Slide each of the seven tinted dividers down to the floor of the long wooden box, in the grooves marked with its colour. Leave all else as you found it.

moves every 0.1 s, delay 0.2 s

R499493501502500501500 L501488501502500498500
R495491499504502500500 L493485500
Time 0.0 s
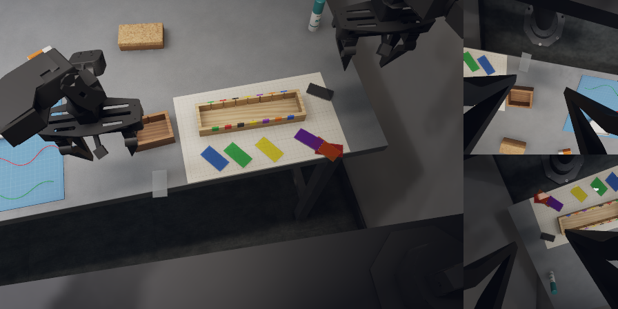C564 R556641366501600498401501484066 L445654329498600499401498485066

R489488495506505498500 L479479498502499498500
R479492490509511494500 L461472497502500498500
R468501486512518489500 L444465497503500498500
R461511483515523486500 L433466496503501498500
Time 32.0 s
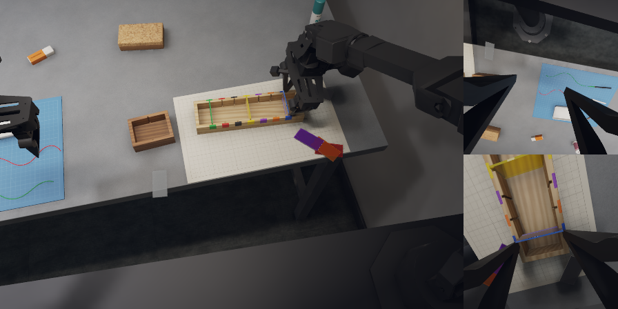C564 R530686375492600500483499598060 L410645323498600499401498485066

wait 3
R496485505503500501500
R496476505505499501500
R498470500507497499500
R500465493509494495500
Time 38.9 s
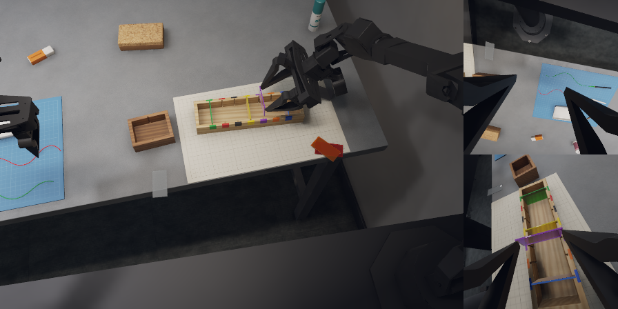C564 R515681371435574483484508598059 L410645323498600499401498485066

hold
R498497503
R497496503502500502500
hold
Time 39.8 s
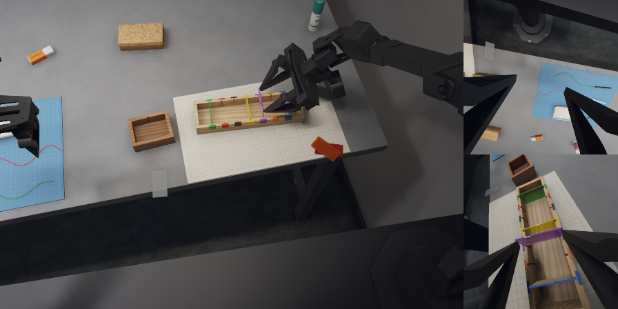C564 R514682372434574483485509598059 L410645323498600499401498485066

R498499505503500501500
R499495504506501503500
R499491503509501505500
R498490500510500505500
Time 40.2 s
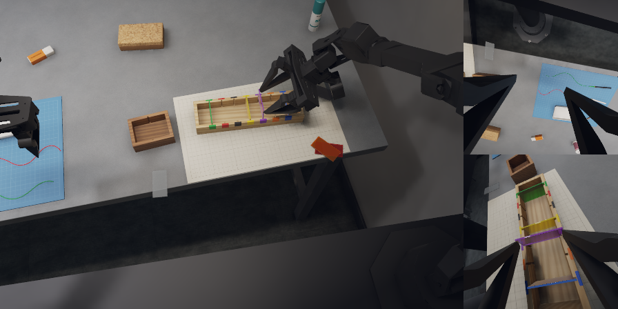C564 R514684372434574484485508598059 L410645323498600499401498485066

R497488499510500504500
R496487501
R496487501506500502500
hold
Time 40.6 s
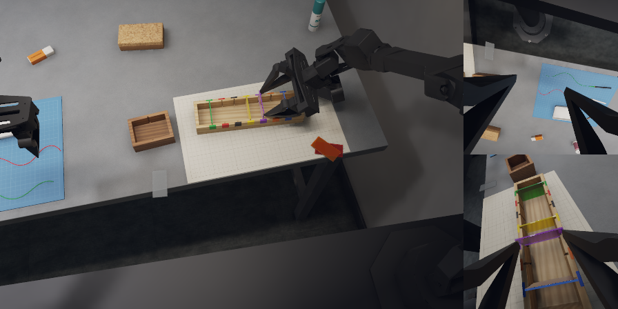C564 R514685371432573489484500599059 L410645323498600499401498485066

R496486502
R496487502503499502508
R497493500502499501500
R497498500
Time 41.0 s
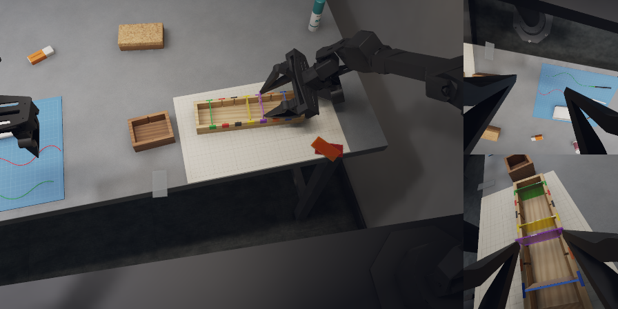C564 R514685371432573490485499599059 L410645323498600499401498485066

R497493503503500498508
R496487507505500494500
R496485508507500486500
R496482510509500480500
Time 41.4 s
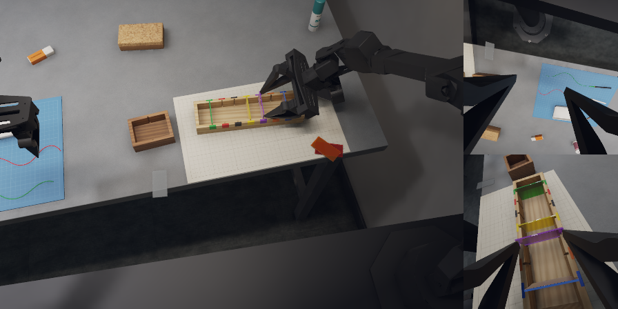C564 R515686371433574490485499599059 L410645323498600499401498485066

R496482510511500475500
R496483510511499471508
R497488509511498470500
R498492508510498470500
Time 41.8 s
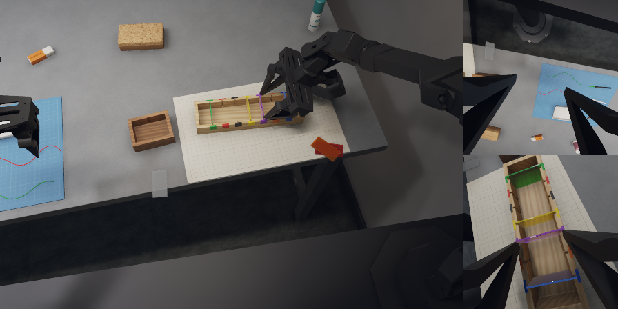C564 R515686371453588493486500599060 L410645323498600499401498485066

R498494508509498475500
R498496507507498480500
R497495507505499487500
R497495506
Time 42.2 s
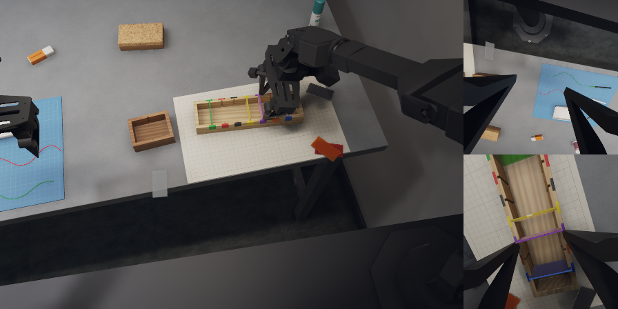C564 R515686372483599500486498599060 L410645323498600499401498485066

R497495505503499498500
hold
hold
R497495504502499501510
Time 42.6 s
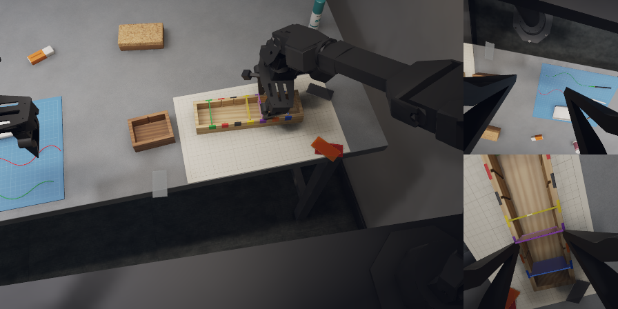C564 R515686373492600502485497599060 L410645323498600499401498485066

hold
hold
hold
hold
hold
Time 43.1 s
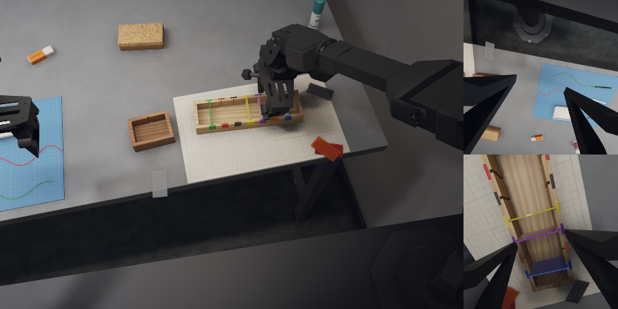C564 R515686373492600502484497599066 L410645323498600499401498485066

R496485505503500502500
R496475505504500502500
R502469500506499500500
R509465493509496496500
R520468484513492488500
R529476476516487479500
R534482473519482474500
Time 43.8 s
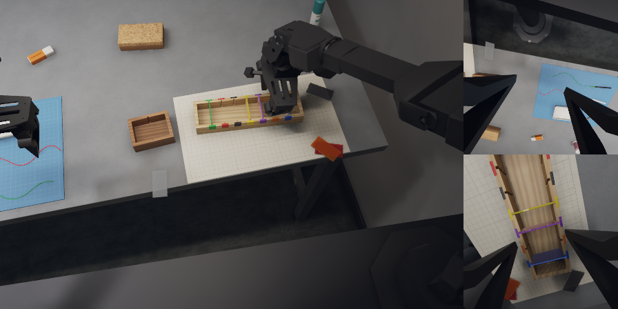C564 R518681372495600506483494598066 L410645323498600499401498485066

R537486473520478471500
R538489475520475471500
R538492476519473471500
R536496477518471471500
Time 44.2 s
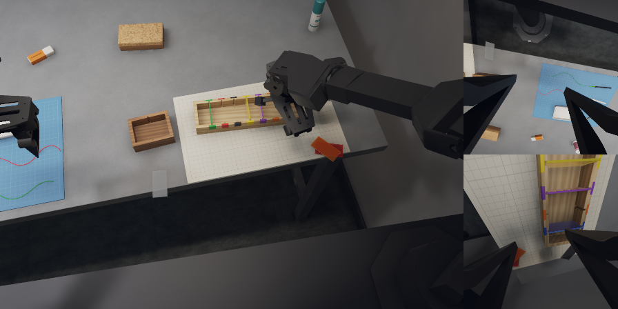C564 R529679362522595524462486591066 L410645323498600499401498485066

R532501477516470472500
R526508479511473475500
R520512483506478479500
R511510491504486486500
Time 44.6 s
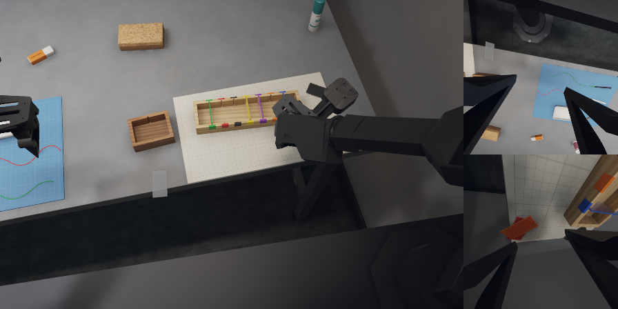C564 R542681354541578548432491573066 L410645323498600499401498485066

R505507497502492492500
R500502500
hold
hold
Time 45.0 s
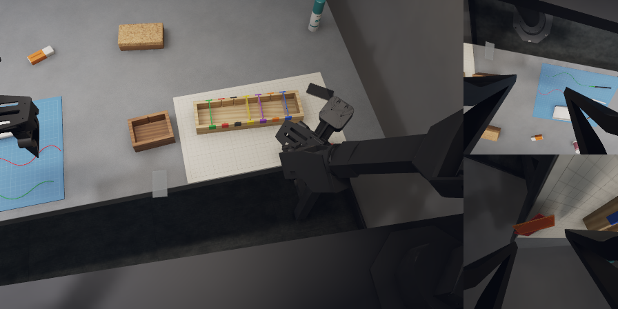C564 R545685351544570557421500561066 L410645323498600499401498485066

hold
R502503499501502500500
R505507498501504499500
R505509498
R503508499
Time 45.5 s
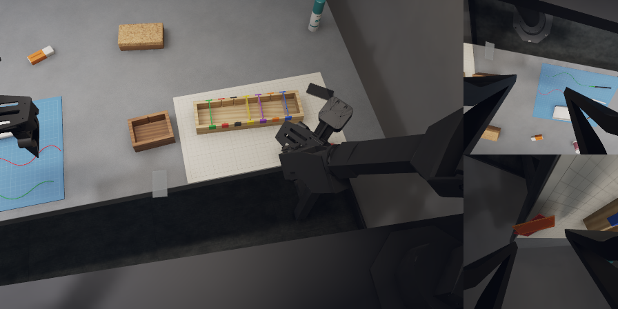C564 R545685351544569557421500561066 L410645323498600499401498485066

R501505500
hold
R500500501
hold
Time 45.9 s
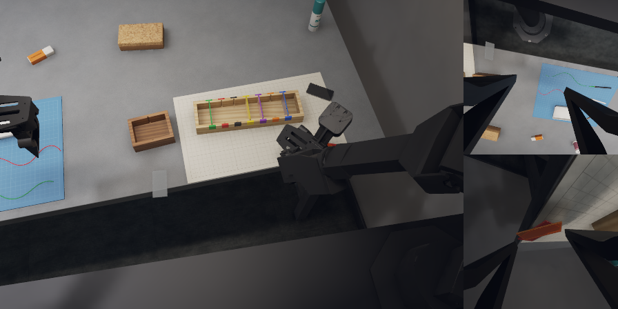C564 R547689350547569556423501564066 L410645323498600499401498485066

hold
R499499501
R499500501501500501500
R498501501
R498502502
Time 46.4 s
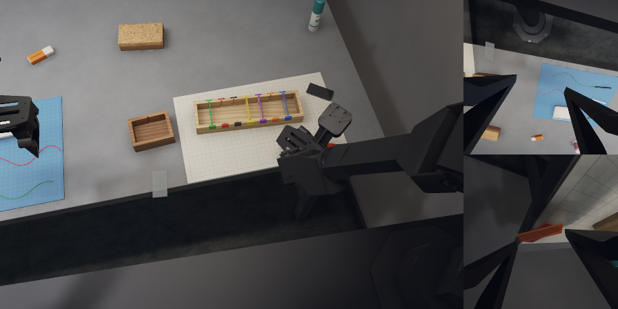C564 R547689350547569556423501564066 L410645323498600499401498485066

R499504501
R499505501
hold
R499501501
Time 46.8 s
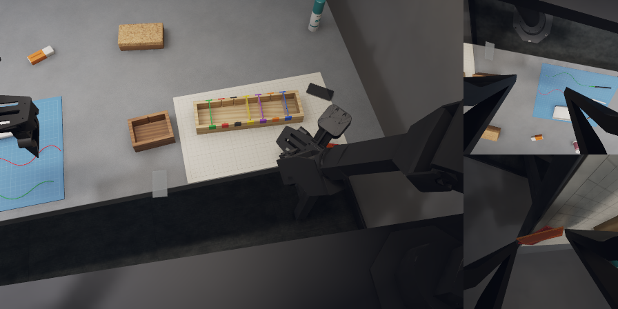C564 R547690350547569556423500564066 L410645323498600499401498485066

hold
hold
R499501501500499500485
hold
hold
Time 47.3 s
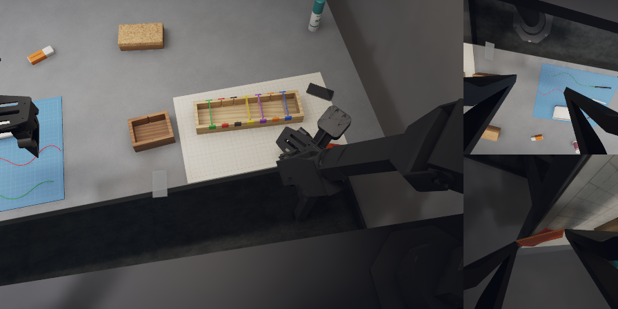C564 R547691350546569556423500564064 L410644323498600499401498485066

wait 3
R499492501501500501500
R497483502502501503500
R495472505503503507500
R491463509503506512500
R487461515498513518500
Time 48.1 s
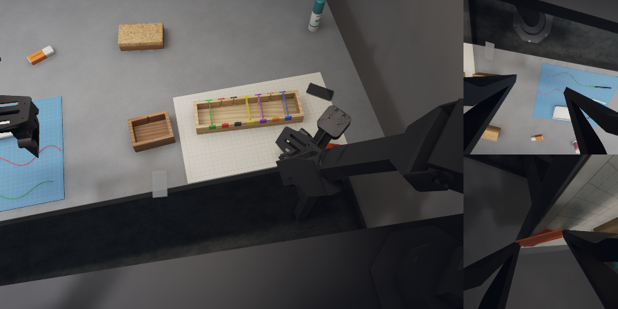C564 R546690350546569556423500564059 L410644323498600499401498485066

R483463520492520523500
R481471522486525527500
R480479522481525528500
R478484521479523530500
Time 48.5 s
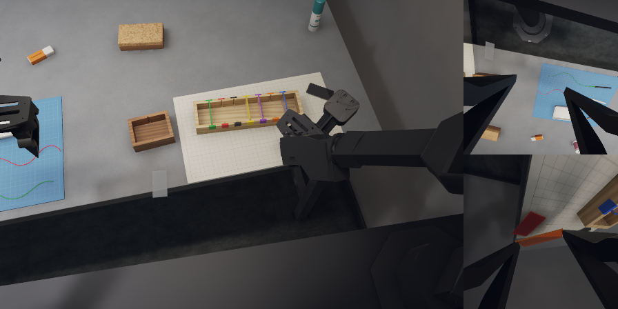C564 R544682352542576549430492571059 L410644323498600499401498485066

R477485521479520531500
R476488521480518532500
R475489521481516534500
R475491522482514535500
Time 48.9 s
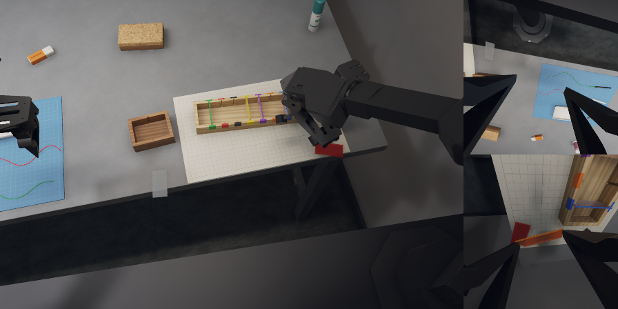C564 R538678358526595520453494588059 L410644323498600499401498485066

R475491523483512536500
R475492524485511537500
R475492524487511538500
R476493524488511537500
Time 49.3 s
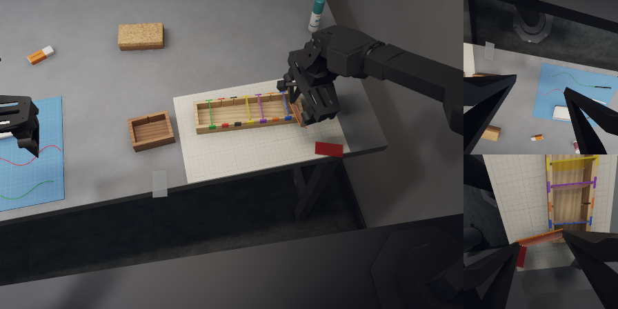C564 R532677363492600496467501595059 L410644323498600499401498485066

R477494524490511536500
R480497523493510531500
R484499520495509525500
R489499516497507516500
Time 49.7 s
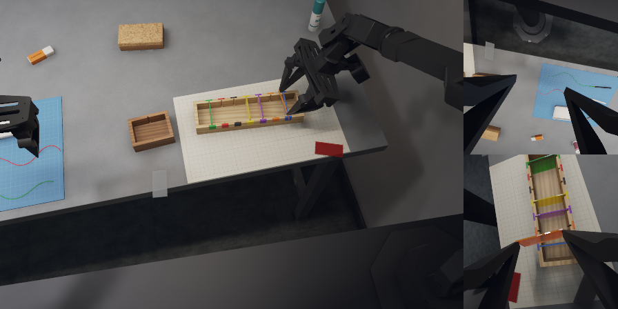C564 R524678369449584483477505597059 L410644323498600499401498485066

R493497511
R495495508
hold
R497493506502500502500
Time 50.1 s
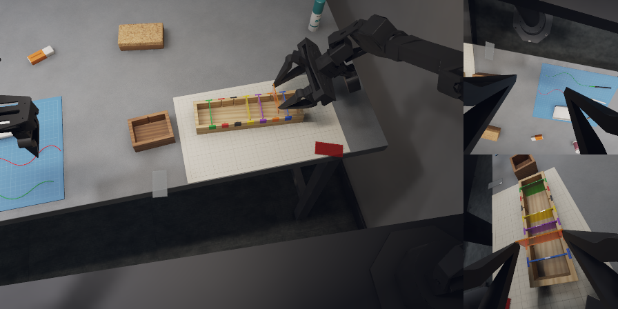C564 R522680373435574483483507598059 L410644323498600499401498485066

hold
R498493505502500502500
R498495503500501502500
R497498500498502501500
R498501500
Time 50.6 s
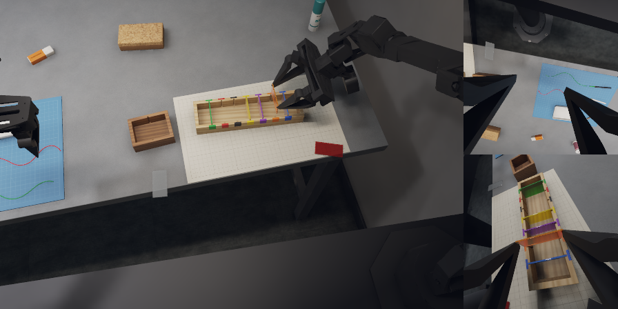C564 R521680373435574483483508598059 L410644323498600499401498485066

R498501501499501501500
R498500501
R498499502
R498498502501500502500
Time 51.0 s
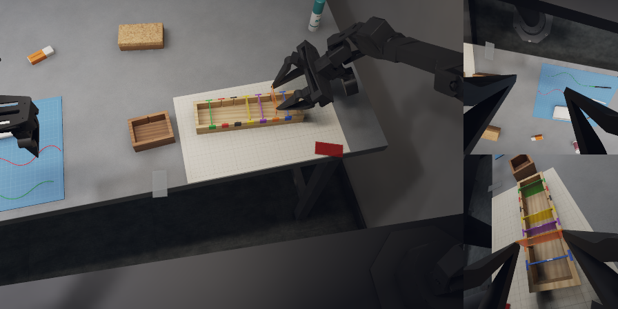C564 R521681372434573482484510598059 L410644323498600499401498485066

hold
R498496502
hold
hold
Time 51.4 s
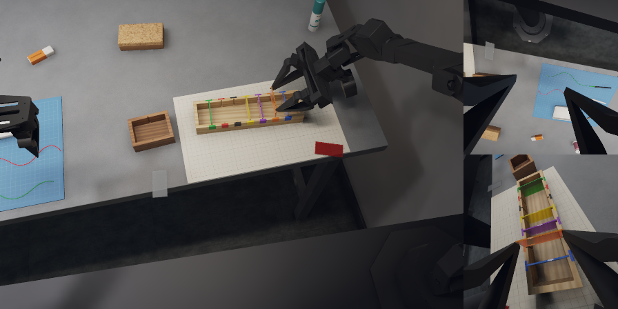C564 R521682372434573482484510598059 L410644323498600499401498485066

R498496503
R499496504502500501500
R498497504
R498497504
R497495502505500502500
R497492501509500502500
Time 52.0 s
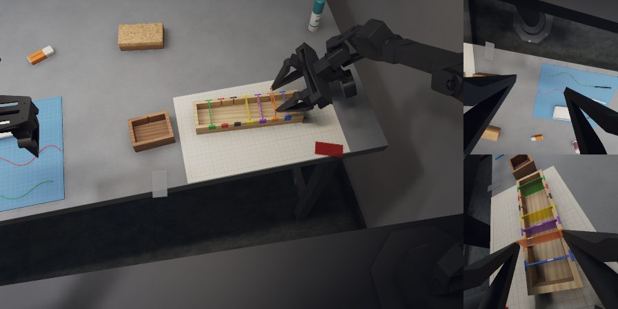C564 R521683372434573482484510598059 L410644323498600499401498485066

R497491499510500502500
R497488500510500502500
hold
R496487501
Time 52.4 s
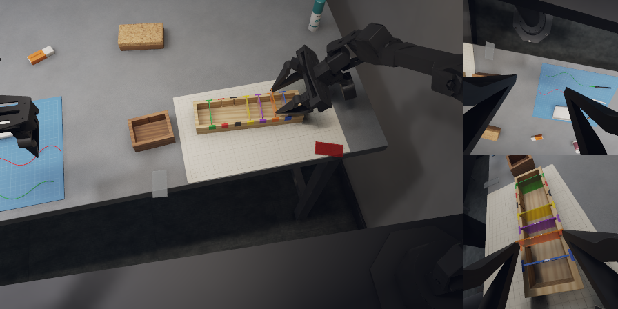C564 R521684372433573485484505599059 L410644323498600499401498485066

hold
hold
R497494500502499502508
R497499500502499501500
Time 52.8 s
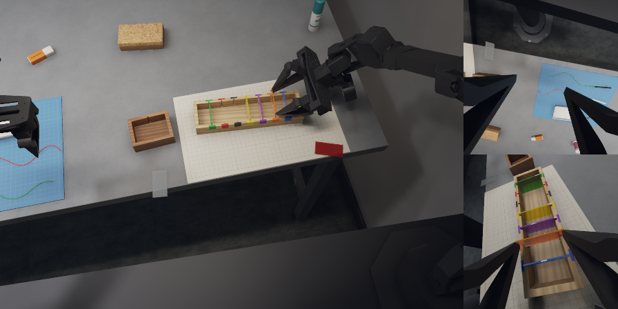C564 R521684372433573488484502599059 L410644323498600499401498485066

R497495504504500498500
R496491508506500494508
R497489509507501487500
R497486510509500480500
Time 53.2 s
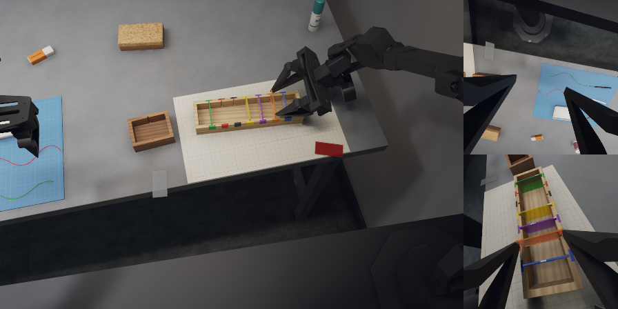C564 R521685372433574489484501599059 L410644323498600499401498485066

R498485511510500474500
R498485511511499471508
R499490510510499470500
R499495509509499470500
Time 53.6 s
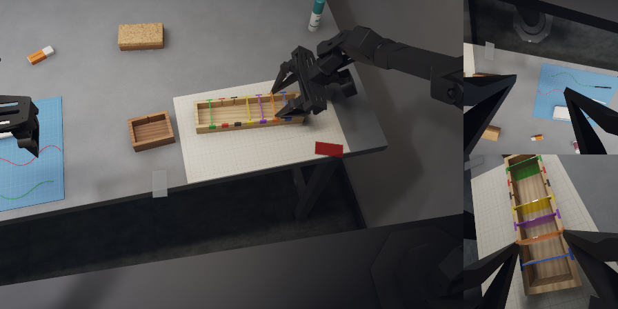C564 R521686372449586491486502599060 L410644323498600499401498485066

R499496508508499474500
R499498507507499480500
R499497506505499487500
hold
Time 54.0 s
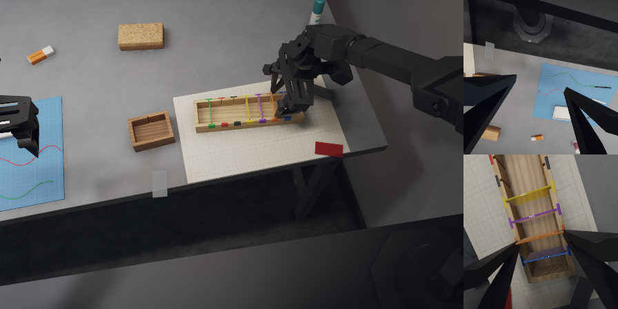C564 R522686373481598497487500599060 L410644323498600499401498485066

hold
R498497505502499500510
hold
hold
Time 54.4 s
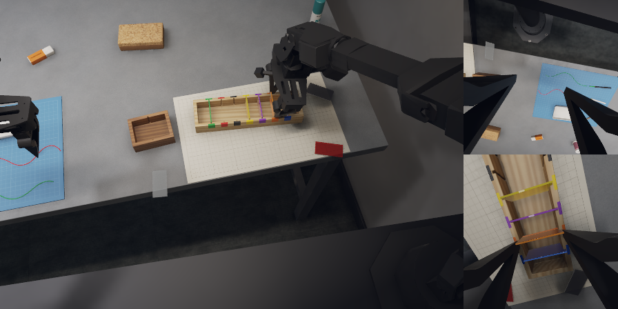C564 R522686374492600500486499599060 L410644323498600499401498485066

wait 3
R497486505503500502500
R497477505504500502500
R502472500507498499500
R508468494511494495500
R514471487516488488500
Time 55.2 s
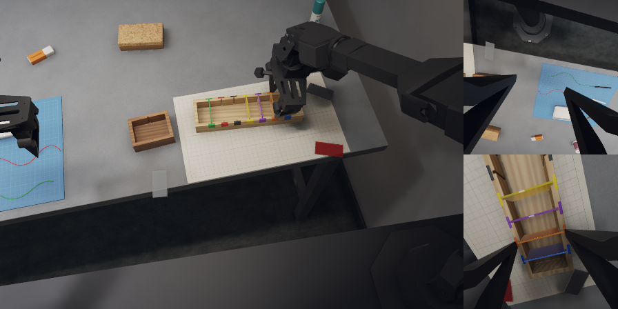C564 R522686374492600500485499599066 L410644323498600499401498485066

R517476482520482482500
R519481481523477478500
R520483481525473477500
R521486483524470477500
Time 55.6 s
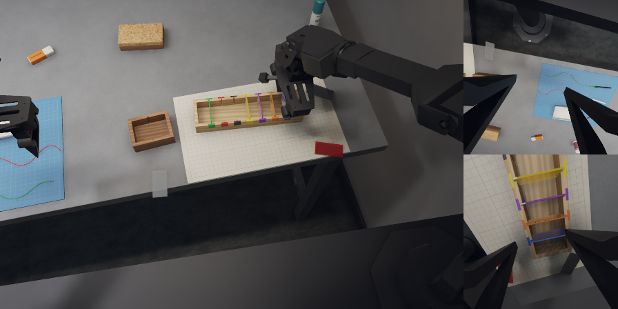C564 R527681370504599511475490596066 L410644323498600499401498485066

R521488484523468478500
R521490484522466479500
R521491483520464480500
R520494482517462482500
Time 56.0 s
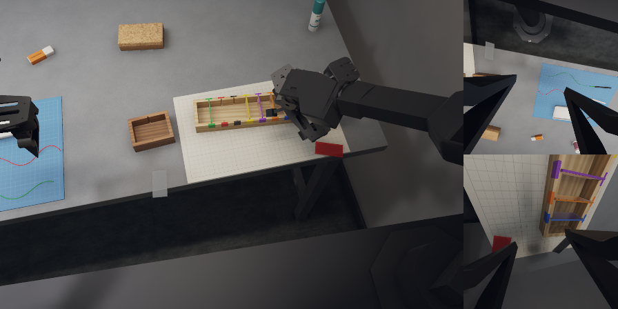C564 R534679363523590538444480580066 L410644323498600499401498485066

R519497481515462483500
R519501480512463485500
R518505479509464486500
R517511480504470487500
